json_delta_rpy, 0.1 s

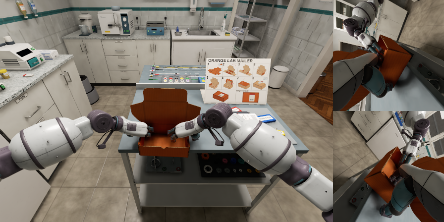R 717 -87 878, 41 -3 -91, 2 100 -2, 80, tips 21 7 153, 30 108 155, 5 108 154. L 750 117 883, 61 -14 -78, 13 99 -8, 4, tips 22 -45 151, 30 -69 152, 6 -68 154. Base. Head 0 38. Camera 199 0 1458, 79 0 -62, 0 -100 0

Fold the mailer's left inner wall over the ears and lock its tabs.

{"right": {"grip": 0.66}, "left": {"grip": 0.00}}
